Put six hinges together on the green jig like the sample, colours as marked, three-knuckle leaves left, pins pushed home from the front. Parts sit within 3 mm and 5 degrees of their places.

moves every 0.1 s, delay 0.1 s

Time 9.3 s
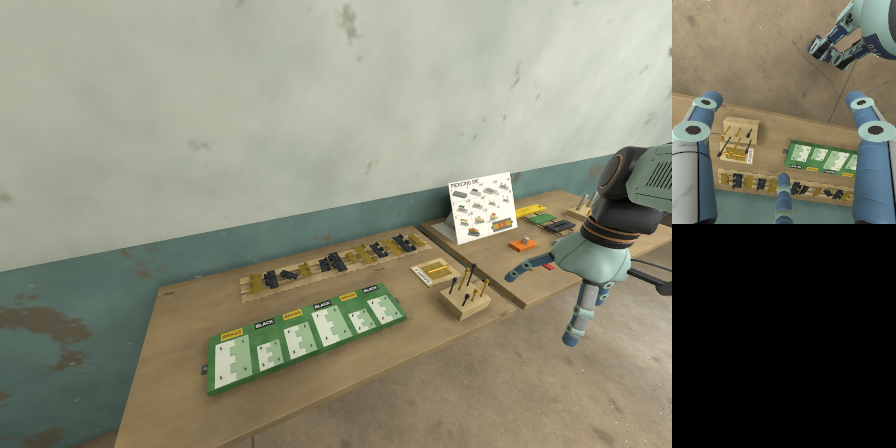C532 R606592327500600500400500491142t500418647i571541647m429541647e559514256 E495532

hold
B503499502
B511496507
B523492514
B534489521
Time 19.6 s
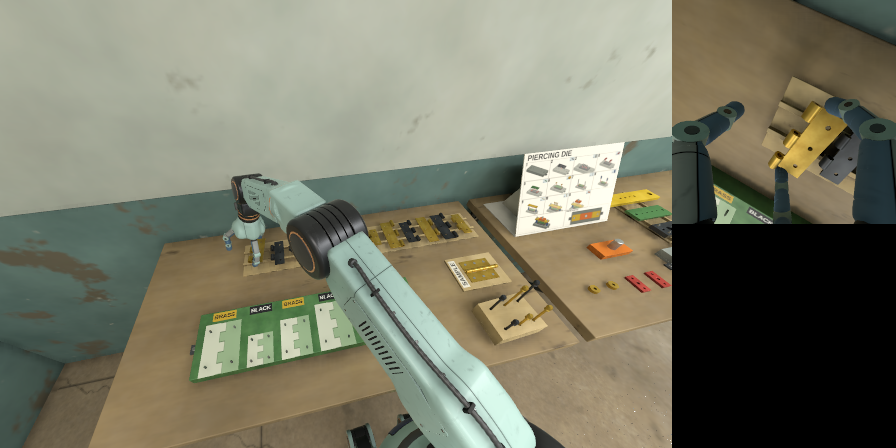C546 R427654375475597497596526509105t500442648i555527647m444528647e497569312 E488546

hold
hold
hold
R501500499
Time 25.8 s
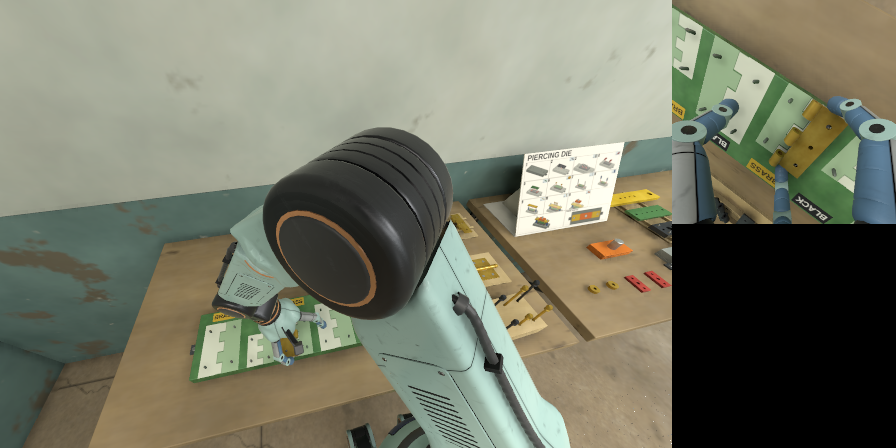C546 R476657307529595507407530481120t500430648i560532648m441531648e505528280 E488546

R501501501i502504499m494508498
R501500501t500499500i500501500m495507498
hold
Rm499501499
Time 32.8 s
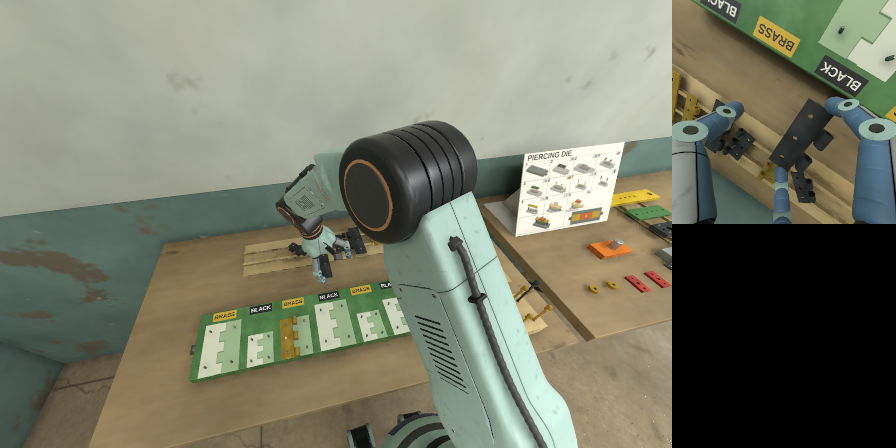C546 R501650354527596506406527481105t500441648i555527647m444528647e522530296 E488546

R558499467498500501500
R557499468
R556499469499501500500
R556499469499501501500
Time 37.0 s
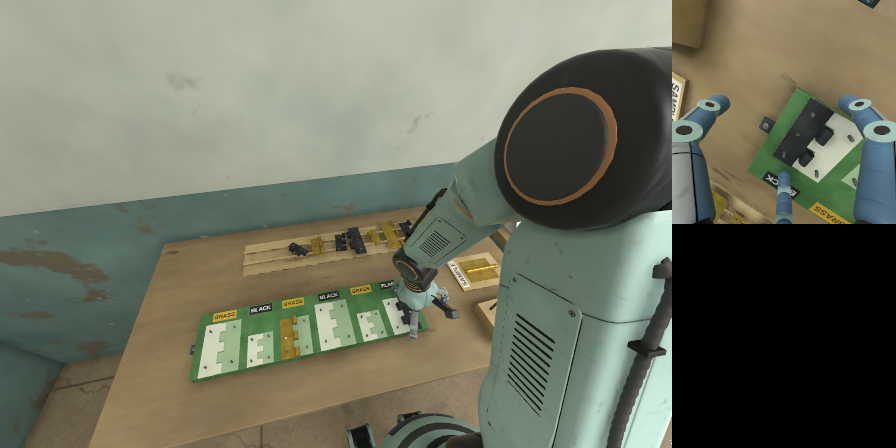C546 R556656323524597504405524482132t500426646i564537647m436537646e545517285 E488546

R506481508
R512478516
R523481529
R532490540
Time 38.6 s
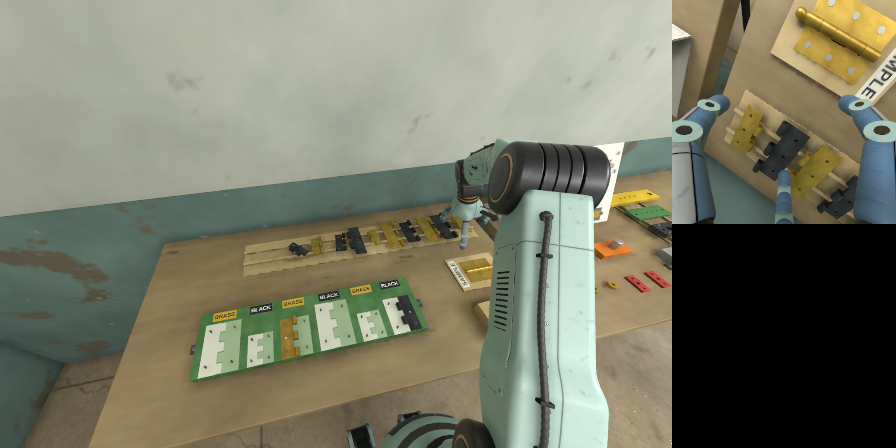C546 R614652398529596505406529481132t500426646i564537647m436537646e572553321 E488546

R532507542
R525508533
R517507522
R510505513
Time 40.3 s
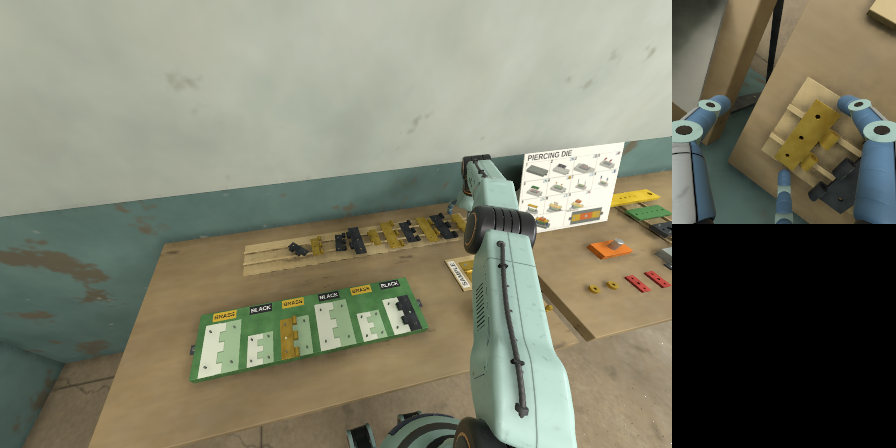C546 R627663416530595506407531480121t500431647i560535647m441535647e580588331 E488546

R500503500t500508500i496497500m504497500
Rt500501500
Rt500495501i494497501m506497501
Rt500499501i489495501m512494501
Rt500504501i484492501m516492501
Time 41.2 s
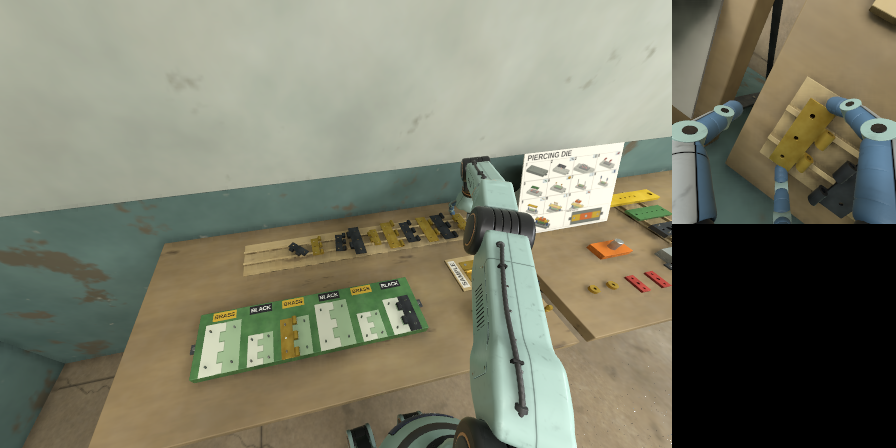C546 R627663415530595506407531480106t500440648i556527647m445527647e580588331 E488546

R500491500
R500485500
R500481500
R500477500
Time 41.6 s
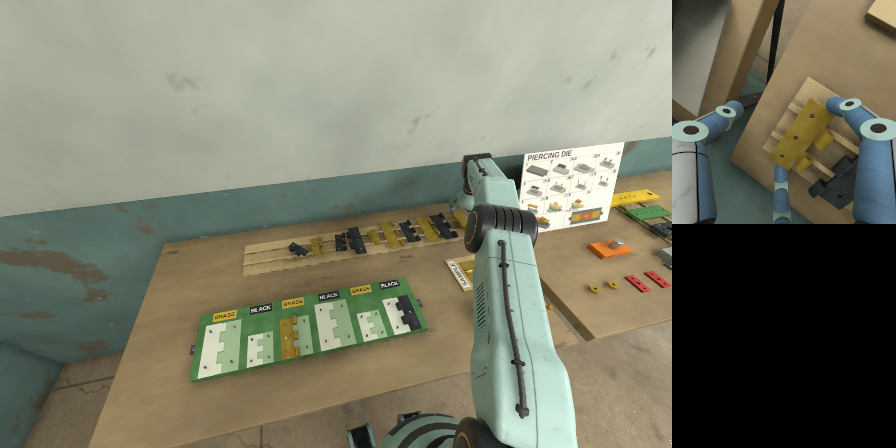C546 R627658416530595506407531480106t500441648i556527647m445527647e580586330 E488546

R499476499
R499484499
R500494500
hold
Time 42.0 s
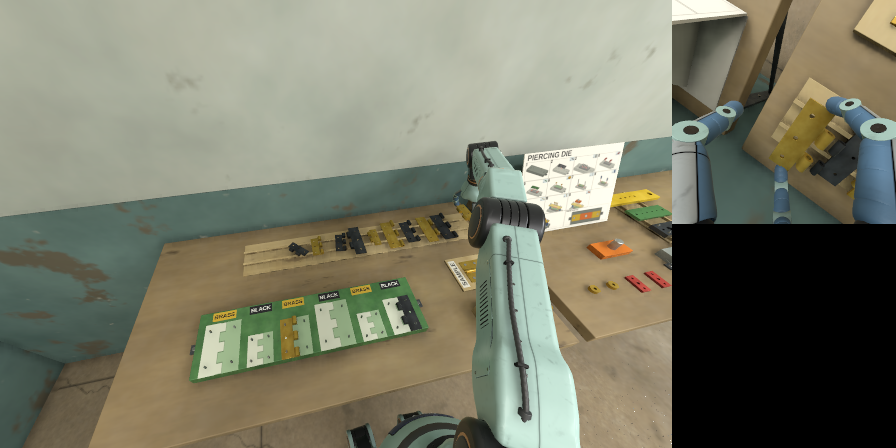C546 R627651415530595506407531480106t500441648i556527647m445527647e580582330 E488546

hold
R499500499
R495500497
R490499493
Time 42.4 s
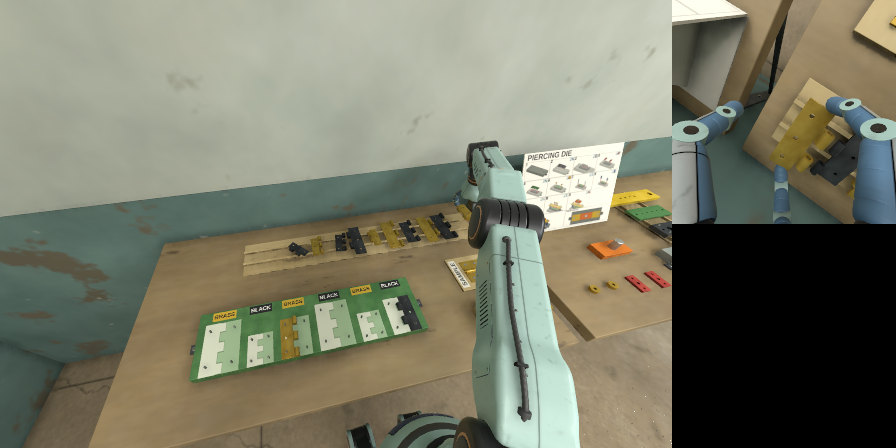C546 R627651415530595506407531480106t500441648i556527647m445527647e579580329 E488546

R481499486
R472499479
R462498472
R453498466500500501500
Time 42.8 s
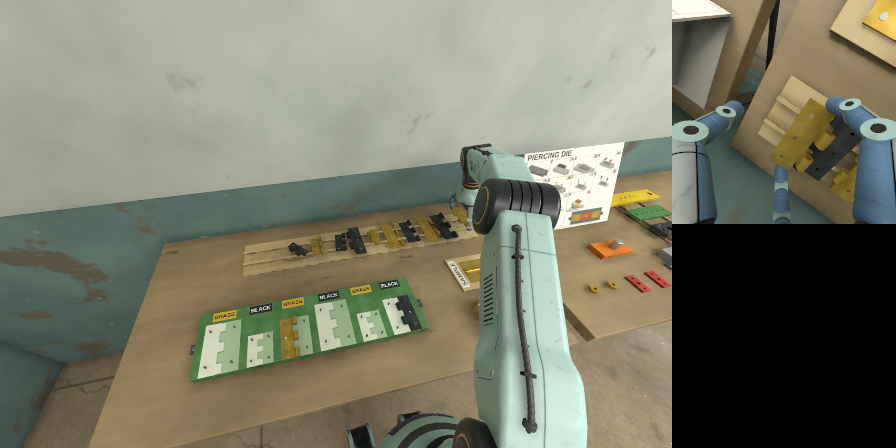C546 R617651408531595507407531480106t500441648i556527647m445527647e572561325 E488546

R447499461
R446500460499501502500
R447500460
R447500460498500502500
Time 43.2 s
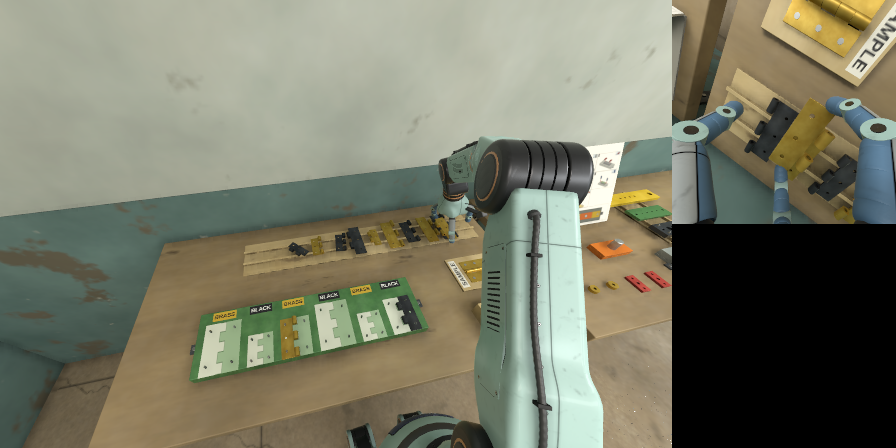C546 R595650392529595507407530481106t500441648i556527647m445527647e560541315 E488546

R446500460498500502500
R445500459
R446500459499501502500
R445500460
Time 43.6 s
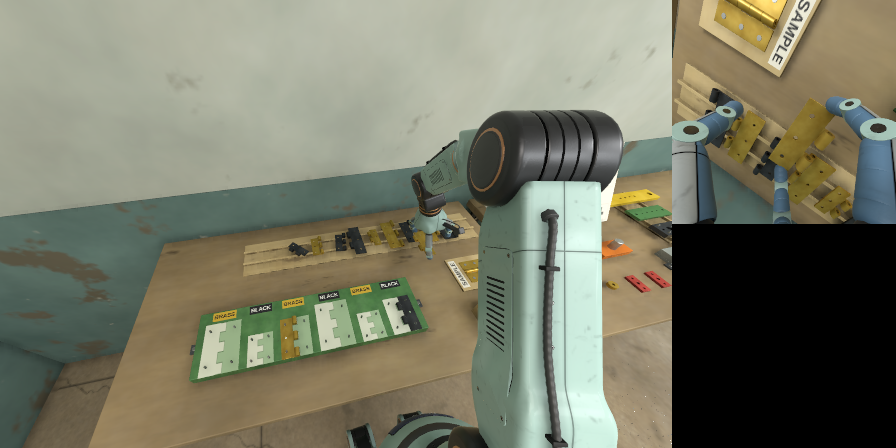C546 R571650374528596507406529481106t500441648i556527647m445527647e550530305 E488546

R445500460498500502500
R446500460498500502500
R446500461
R445500460499500502500
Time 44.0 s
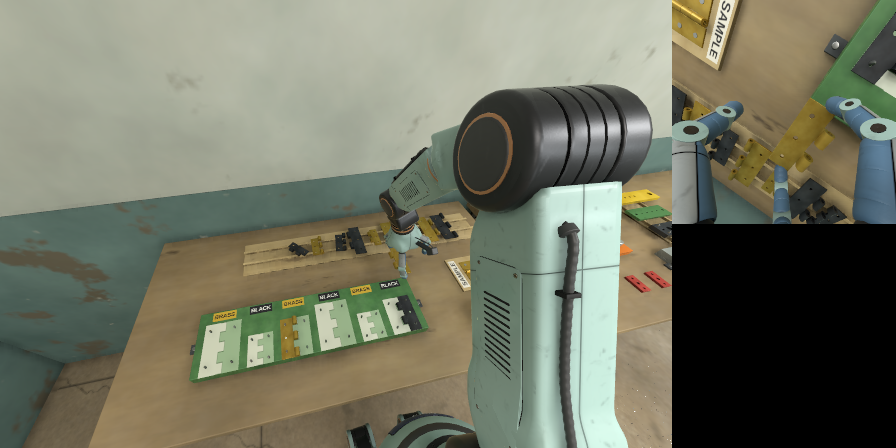C546 R548650357526596506406526481106t500441648i556527647m445527647e540524295 E488546

R446500461499500502500
R445500460498501502500
R445500460498501502500
R445500460499500502500
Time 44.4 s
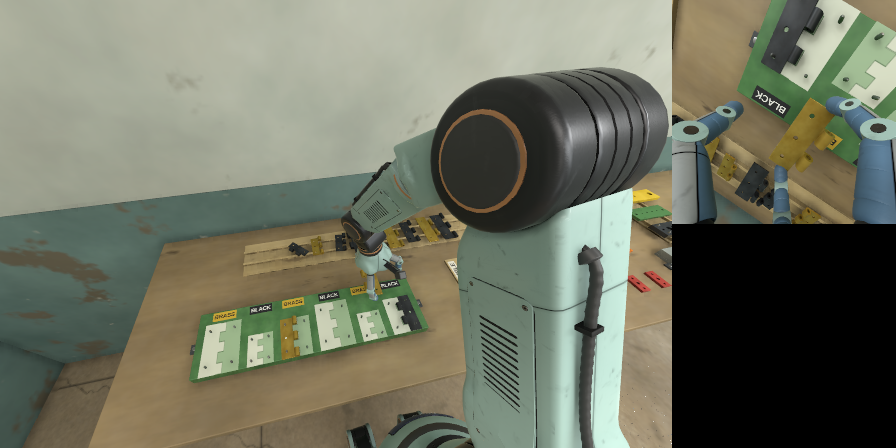C546 R524650339524597505405525481106t500441648i556527647m445527647e532520287 E488546

R445500460499500502500
R445500460
R445501461
R449502464
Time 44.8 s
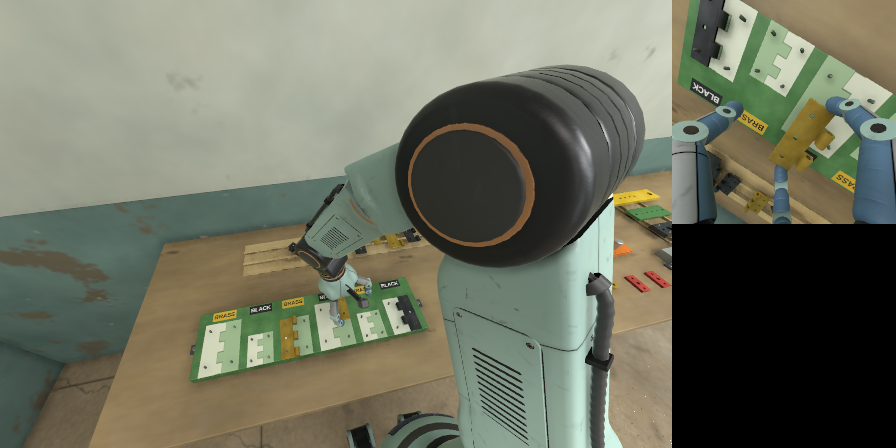C546 R501650322523597505405523481106t500441648i556527647m445527647e523520281 E488546

R457506470
R467510477
R479512486499500501500
R490511494
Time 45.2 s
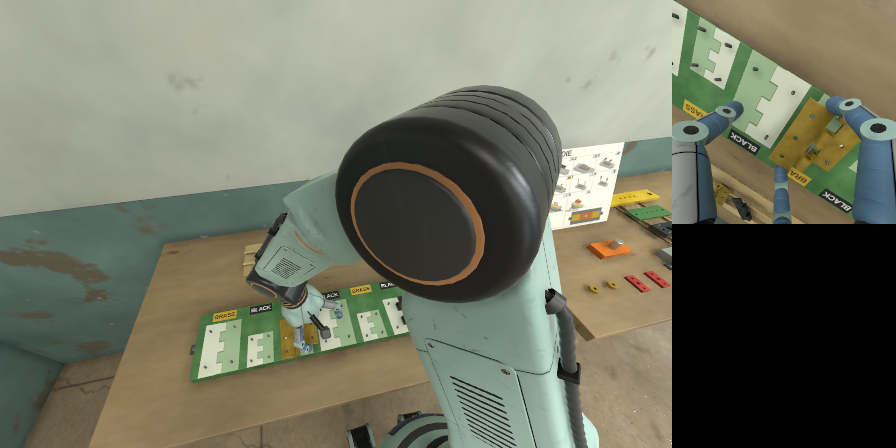C546 R485653310523597505405523481106t500441648i556527647m445527647e514522279 E488546

R497507498
hold
R500500500
hold
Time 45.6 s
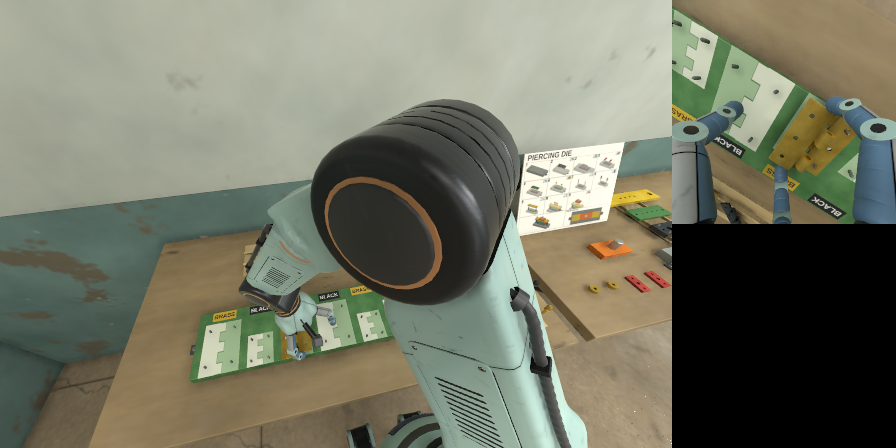C546 R483655309522597504404522481106t500441648i556527647m445527647e513523280 E488546

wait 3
R500501500499499500500
R501502500498499499500
R501503500
R501503500
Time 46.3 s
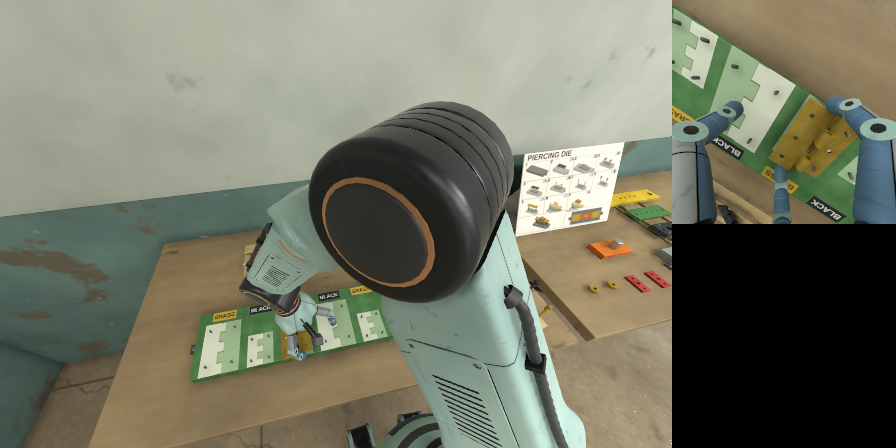C546 R484656309523597503405523480106t500441648i556527647m445527647e512524281 E488546

hold
R500501499
R500501498500499500500
R500501498
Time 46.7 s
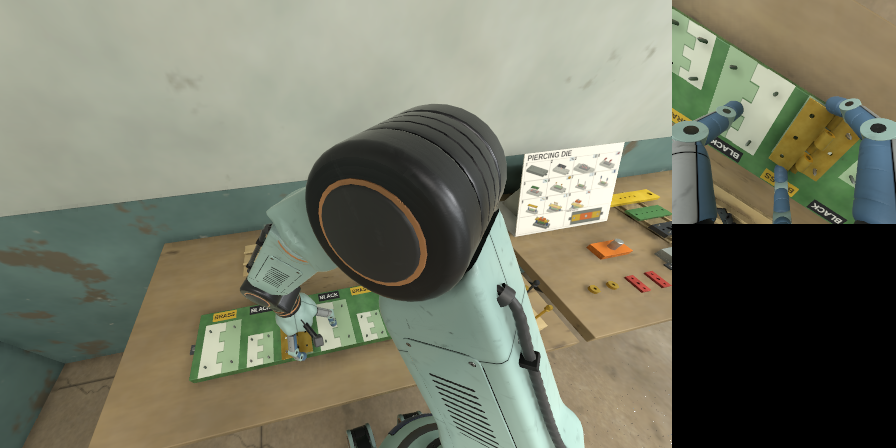C546 R484657309523597503405523479106t500441648i556527647m445527647e511525281 E488546

R500501499500500500500
R500501500
R500501501
R500501501
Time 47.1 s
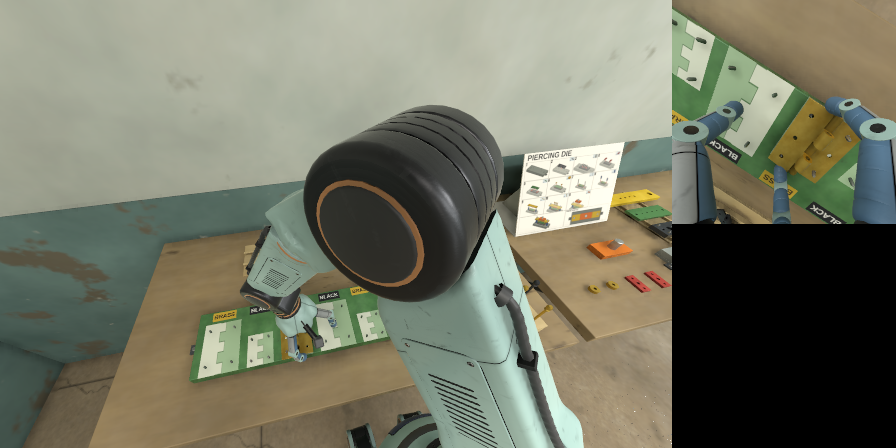C546 R484658309523597503405523479105t500441648i555527647m445526647e511525281 E488546

hold
hold
R500501500i487496501m513496501
Rt500496500i494500501m507500501
Rt500489499i503506501m496506501
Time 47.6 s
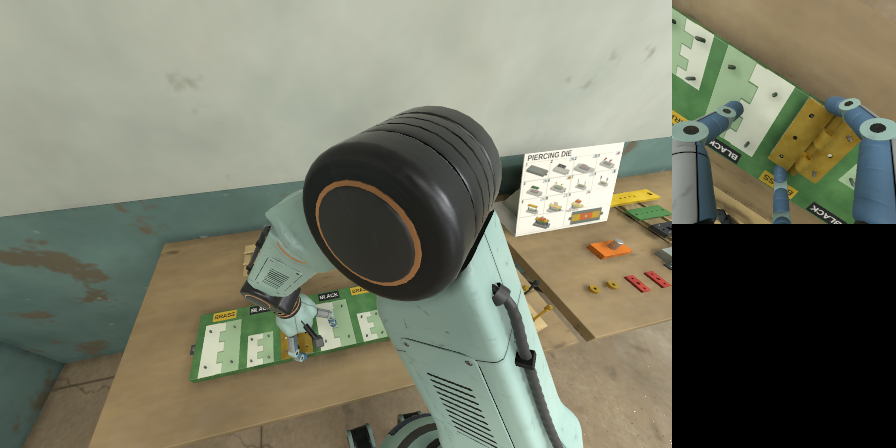C546 R484658309523597503405523479106t500440648i556526647m445526647e511525281 E488546

Rt500487499i508509500m491509500
R501501500t500490498i508509499m490510499
R501501501t500495499i506506499m490511498
R501501501i502503499m492510498
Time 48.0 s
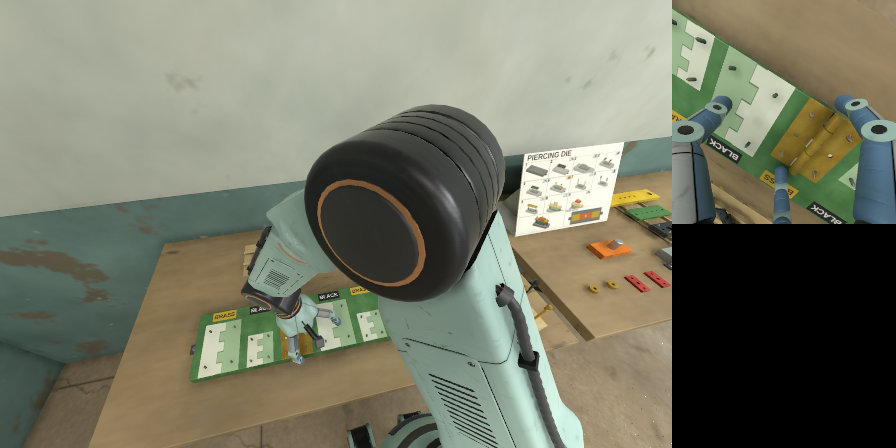C546 R484658309523597503405523479129t500427647i564536647m437533647e511525281 E488546

Rm495509498
R501500500m498507499
hold
Rm501502500
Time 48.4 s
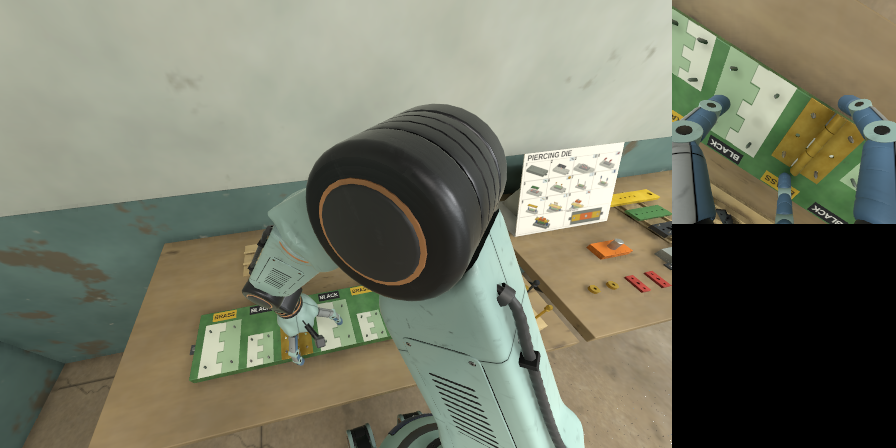C546 R485658309523597503405523479135t500426647i564537646m432542645e512525281 E488546

Rm502499500
Rm503498501
Rm504497501
R500500500m504497501
R500495500m504496501
R502489502m503496501
R507482506500501500500m501498501
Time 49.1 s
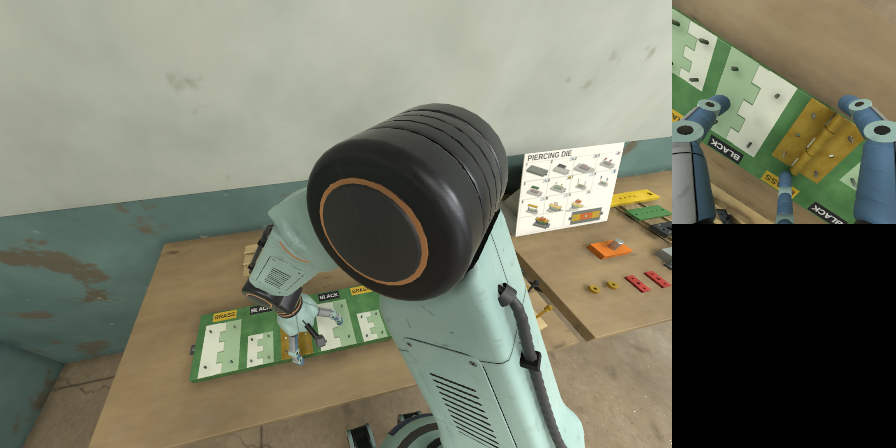C546 R485656309523597503405523479132t500426647i564537646m436538646e513523280 E488546

R514478512500503500500t500494500i505503500m494502500
R525481523500513500500t500487497i512507497m487507497
R536488533500523499500t500487497
R543495540499533499500
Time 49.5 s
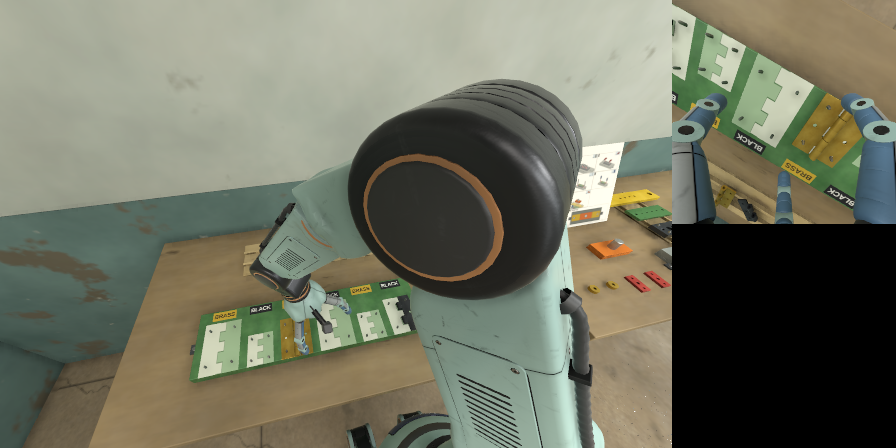C546 R493648317523597500403523492142t500418645i572541645m429541645e522520282 E488546

R547500544499539500500
R549503545500544500500t500499499
R550504544500547499500
R548503543500548499500
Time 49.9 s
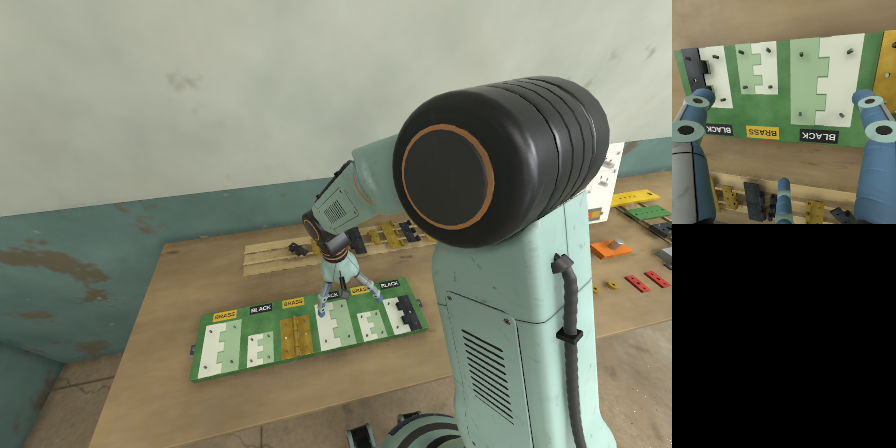C546 R513648335518597486416523549142t500412643i576544644m424544644e531524293 E488546

R546503542500549499500
R546503541500549498500
R545503540500548498500
R544503539501548499500
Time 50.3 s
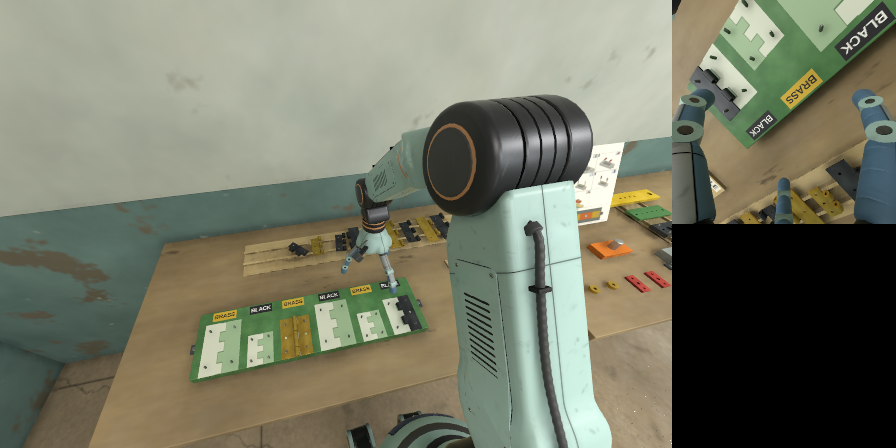C546 R533649353505597475471525592142t500412643i576544644m424544644e542532305 E488546

R545503539501548499500
R546503539500548499500
R547503541500549499500
R547503541500547499500
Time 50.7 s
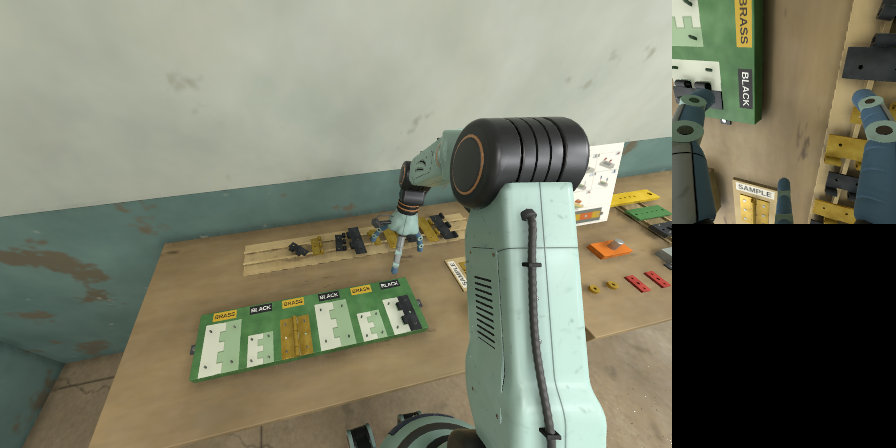C546 R552650370488597478541525587142t500412643i576544644m424544644e555541315 E488546

R548503541500545499500
R549503542501542499500
R548503543501538498500
R545504541500529498500
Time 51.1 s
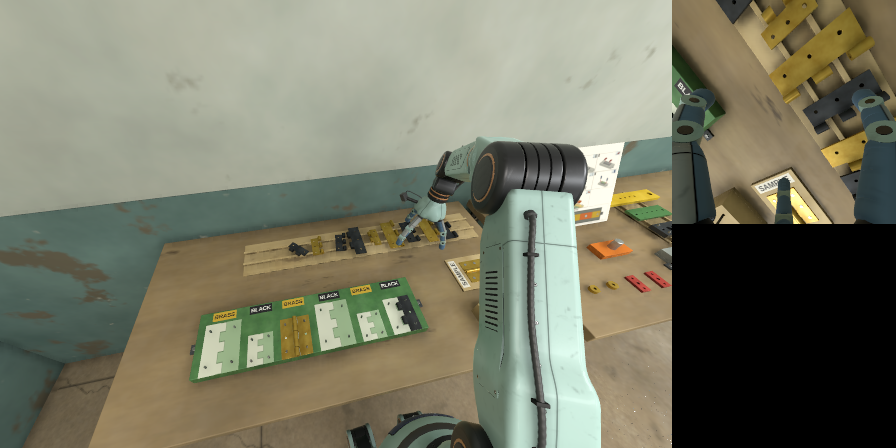C546 R573652389478597489587525543142t500412643i576544644m424544644e568553322 E488546

R543505539500520499500
R536507533501510500500
R527507526
R517506518501500499500
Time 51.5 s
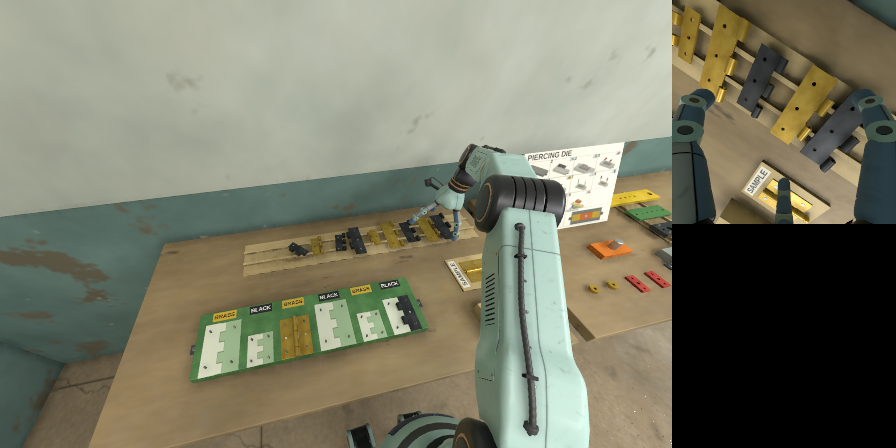C546 R590654404476597495595524519142t500412643i576544644m424544644e578575329 E488546

R511505511
hold
R501501501
hold
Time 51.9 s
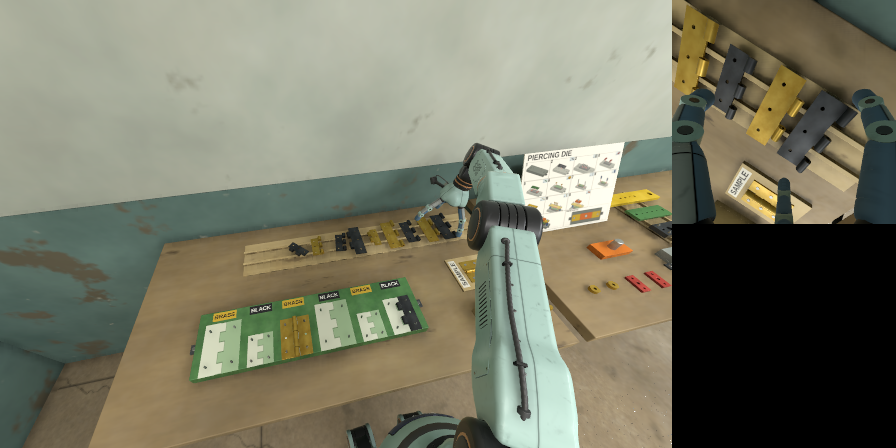C546 R594655408477597495595524520142t500412643i576544644m424544644e580584330 E488546

hold
hold
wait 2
R502509500
R504517500500501500500
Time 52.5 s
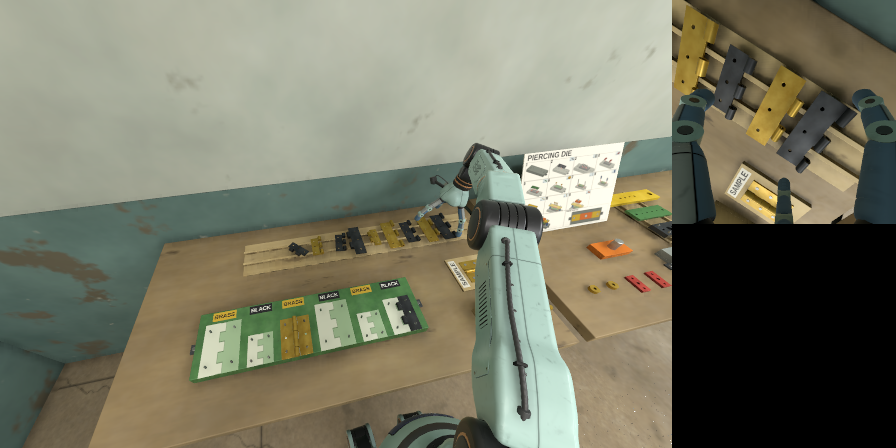C546 R594656409477597495595523520142t500412643i576544644m424544644e580585330 E488546

R503518500
R501514500t500507504i495497503m506497503
R500509500t500513504i489494503m511494503
R500505501m511494503
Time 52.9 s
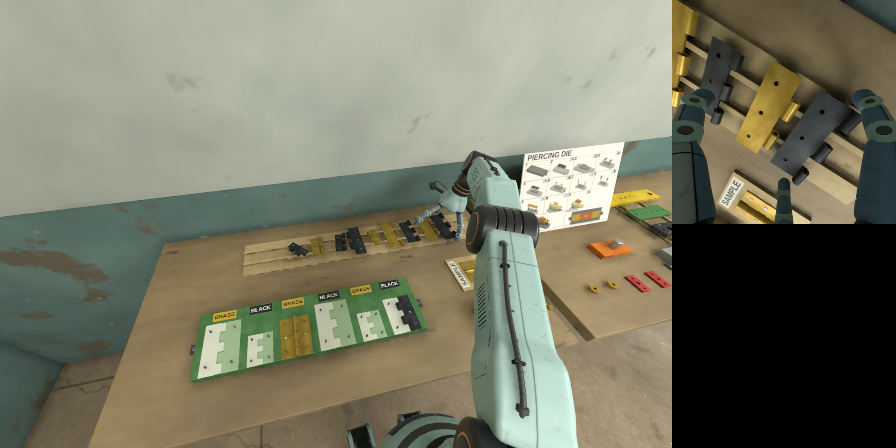C546 R595663408477597495595523519142t500415645i574543645m426543645e581588330 E488546

R500503500t500503501i498499502m502499502
Rt500499501i495498503m505498503
Rt500503502i489495505m510495505
Rt500507503i486492505m513493505
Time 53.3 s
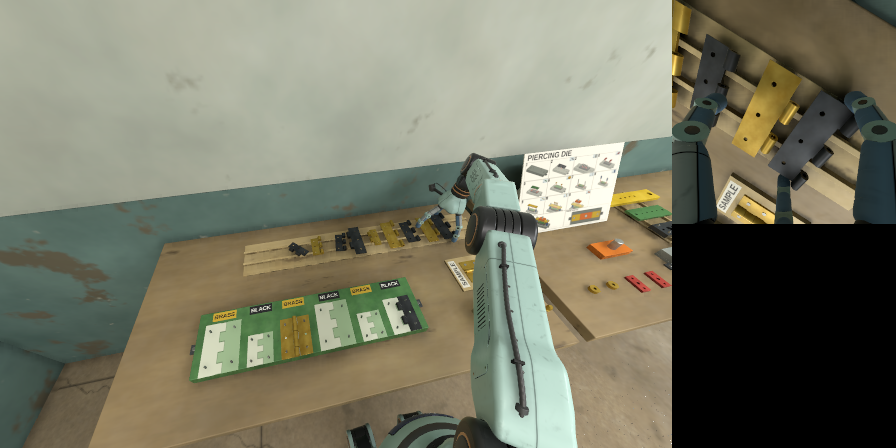C546 R595664408477597495595523519142t500422647i570540647m431539647e581588331 E488546

Rm513494504
hold
R499500500t500501500m513496503
R500498501i487497503
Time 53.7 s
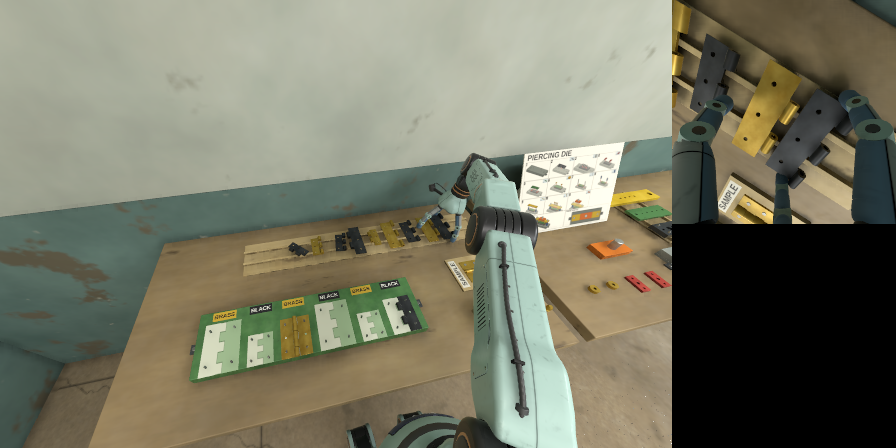C546 R595664408477597495595523519134t500429650i569535648m432535648e581588331 E488546

R500495501
R500492500
R500486499
R500480500
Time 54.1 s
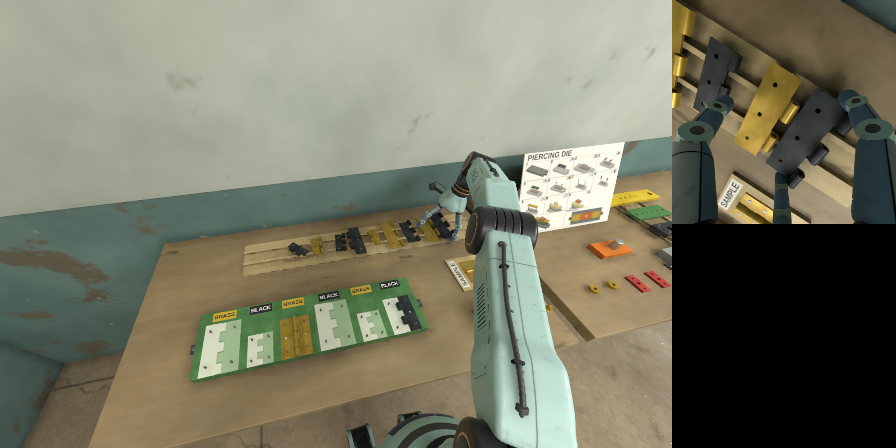C546 R595661408477597495595524519133t500429650i568535648m432534648e581587330 E488546

R500476500
R500476500
R500484500
R500494499
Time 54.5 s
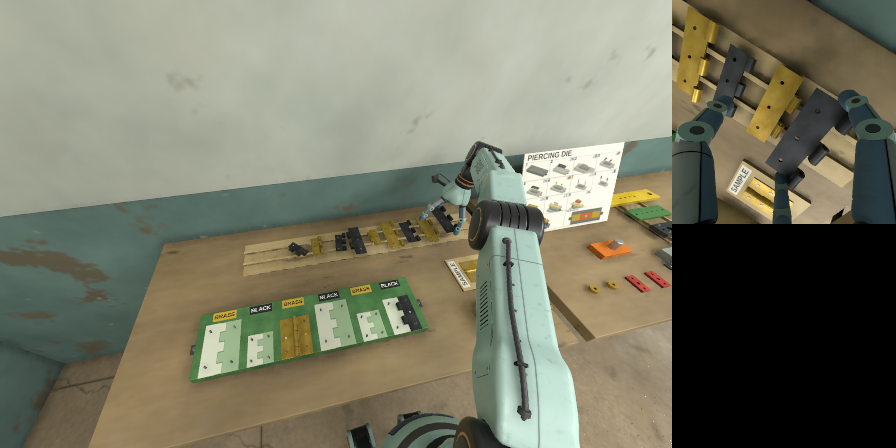C546 R595652409477597496595523519133t500429650i568534648m432534648e580583330 E488546

hold
hold
hold
R496499497
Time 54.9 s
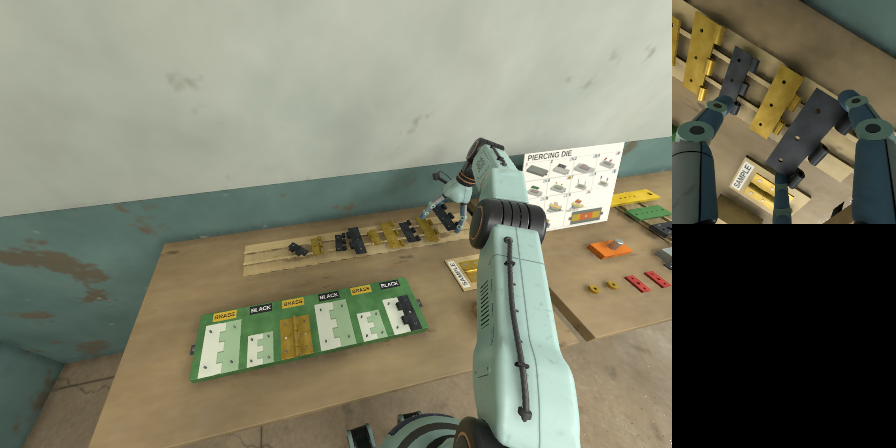C546 R595651408477597495595524519133t500429650i568534648m432534648e580583330 E488546

R491499493
R483498486
R475499479
R466498470
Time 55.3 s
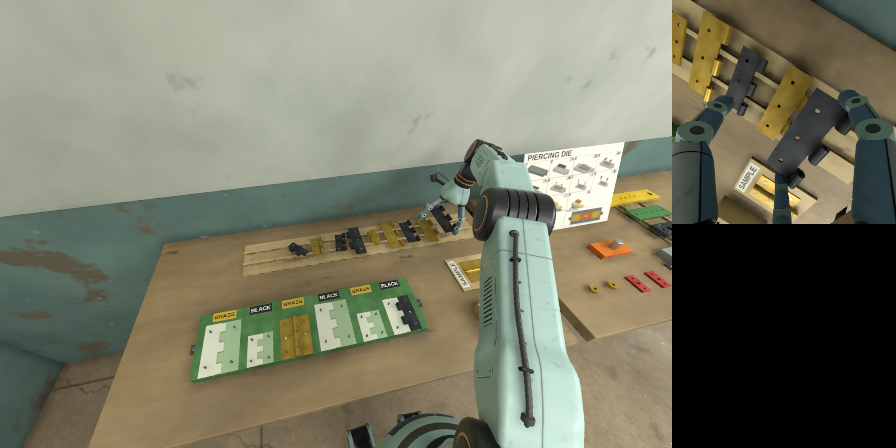C546 R590651404477597495595524519133t500429650i568535648m432534648e576566326 E488546

R459498463500500500500
R453498458
R452498456
R451499456499500501500
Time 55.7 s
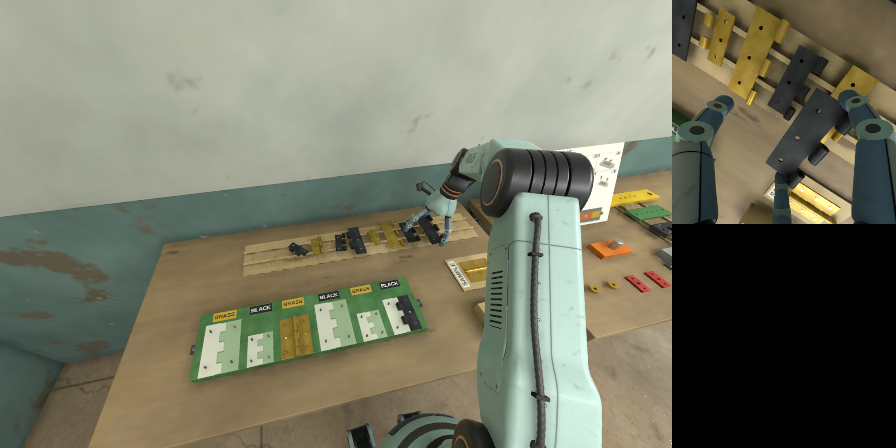C546 R572651388477597496595523519133t500429650i568535648m432534648e565544316 E488546

R451499456
R451499456
R450498456
R452499457499500501500
